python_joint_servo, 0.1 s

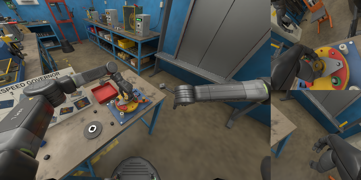R joints 106 51 -120 129 54 -90 124, 400 -253 114, 0 0 -100, 75 -67 0, 31, tips 15 24 124, 24 70 126, 6 70 125, -10 40 66, -22 39 60. L joints 81 25 -87 70 119 -76 -79, 480 62 94, 0 0 -100, 46 89 0, 27, tips 14 -25 125, 24 -67 126, 6 -68 125, -10 -43 55, -22 -42 51. Torso joints 383. Base. Head 0 45. Camera 75 -1 578, 70 0 -71, 0 -100 0
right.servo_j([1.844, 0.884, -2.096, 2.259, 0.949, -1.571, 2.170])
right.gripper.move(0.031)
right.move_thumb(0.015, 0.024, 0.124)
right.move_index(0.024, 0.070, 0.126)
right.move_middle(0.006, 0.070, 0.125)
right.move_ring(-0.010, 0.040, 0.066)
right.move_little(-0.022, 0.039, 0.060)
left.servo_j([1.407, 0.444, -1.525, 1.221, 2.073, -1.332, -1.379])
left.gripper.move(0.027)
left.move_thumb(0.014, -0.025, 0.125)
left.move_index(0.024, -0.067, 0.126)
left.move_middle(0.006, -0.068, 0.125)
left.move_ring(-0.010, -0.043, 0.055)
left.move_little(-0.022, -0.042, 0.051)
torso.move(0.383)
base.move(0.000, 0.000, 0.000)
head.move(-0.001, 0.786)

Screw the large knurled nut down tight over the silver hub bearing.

right.servo_j([1.840, 0.884, -2.099, 2.258, 0.943, -1.569, 2.173])
right.move_thumb(0.014, 0.024, 0.125)
right.move_middle(0.006, 0.069, 0.125)
right.move_little(-0.021, 0.039, 0.059)
left.servo_j([1.422, 0.248, -1.535, 0.949, 2.065, -1.679, -1.879])
left.gripper.move(0.025)
left.move_thumb(0.014, -0.024, 0.125)
left.move_index(0.024, -0.068, 0.126)
left.move_middle(0.006, -0.069, 0.125)
left.move_ring(-0.010, -0.044, 0.055)
torso.move(0.385)
